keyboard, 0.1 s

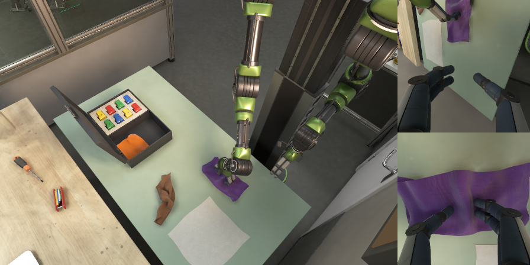R 160 1218 541, 1 100 0, 67 -1 -74, 36, tips 0 -26 144, 12 26 146, -12 27 146. L 395 1107 521, -50 74 -44, 55 67 50, 35, tips 0 27 146, 12 -25 147, -12 -26 147. Base. Camera 2084, 2 83 55, 100 -3 0

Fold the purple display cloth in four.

R> x22 middle 0 -1 0 L> x1
